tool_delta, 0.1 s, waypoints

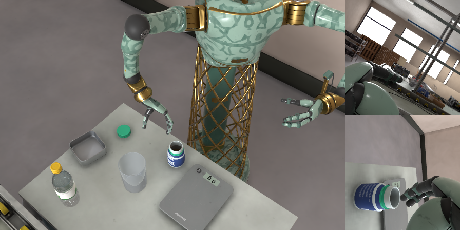R -63 1038 785, -11 86 -49, 98 0 -22, 72, tips 13 -3 104, 18 81 106, 3 82 105. L 325 852 707, -99 10 13, 15 21 97, 81, tips 13 10 103, 18 -89 104, 3 -89 105. Camera 1182, -1 78 63, 100 1 0

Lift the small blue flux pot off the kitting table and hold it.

R503559497500500499501t500501500i500500500m500499500 L500500500500500500500
